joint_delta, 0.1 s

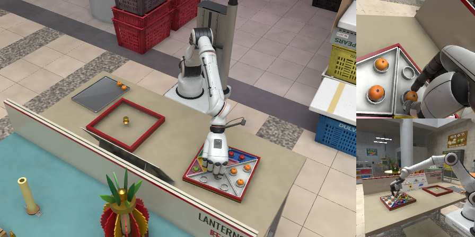R joints -44 28 84 -24 37 13, 597 499 43, 0 0 -100, 86 51 0, 11, tips 22 43 177, 22 88 179, 10 62 97, -14 59 86, -30 57 78. Torso joints 342. Base. Camera 1650 962 1348, -63 -41 -66, -56 83 2

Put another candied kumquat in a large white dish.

R500501501499499502489t500504499i500496499m499500502r500499502l500499502 B500500500
